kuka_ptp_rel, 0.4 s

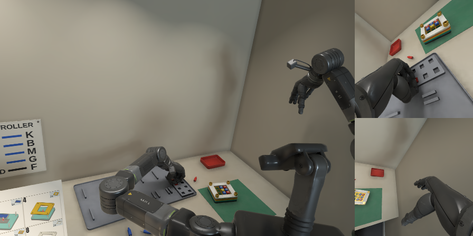R joints 148 8 -78 42 -94 106 -145, 545 -85 1294, 0 0 -100, 100 -1 0, 96, tips 15 -12 123, 21 106 124, 4 106 125, -13 107 122, -28 104 102. L joints 89 68 -78 88 108 -55 -36, 564 347 815, 5 -5 -100, -67 74 -7, 0, tips 17 -38 105, 19 -53 107, 7 -43 66, -10 -41 59, -21 -40 53. Torso joints 163. Base. Camera -459 280 1599, 92 8 -39, 14 -99 10

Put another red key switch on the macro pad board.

R: PTP_REL {A1 0.00, A2 0.03, A3 0.01, A4 0.06, A5 0.01, A6 0.01, A7 0.03}
L: PTP_REL {A1 0.46, A2 0.19, A3 0.29, A4 0.34, A5 -0.11, A6 -0.63, A7 0.49}
L: SET_middle({middle_x 0.1, middle_y -1.1, middle_z -1.4})
L: SET_ring({ring_x 0.0, ring_y -1.0, ring_z -1.0})
L: SET_little({little_x -0.6, little_y -1.4, little_z -1.1})
